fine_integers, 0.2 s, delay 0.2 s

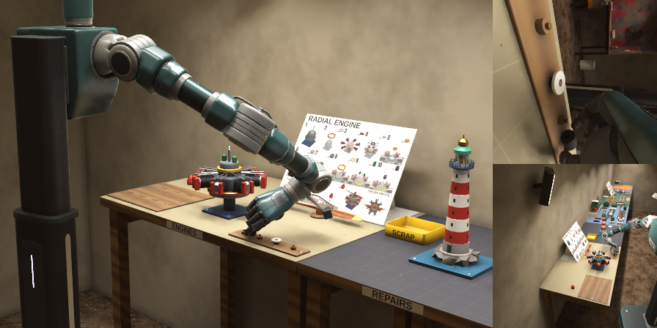R 285 -383 824, 7 71 -71, -99 10 1, 20, tips 15 22 124, 15 71 126, 6 43 74, -10 40 66, -21 39 60. Base. Camera -1374 -1299 1433, 85 48 -22, 49 -87 0
28489,-38326,82412,-16519,18423,6989,2031,1481,2195,12425,1547,7138,12566,603,4315,7432,-982,4005,6629,-2146,3900,5983,0,0,0

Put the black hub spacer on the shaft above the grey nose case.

28492,-38255,82136,-16521,18420,6990,1711,1482,2495,12425,1447,6838,12566,599,4324,7452,-1014,4013,6672,-2108,3835,5935,2,-3,0
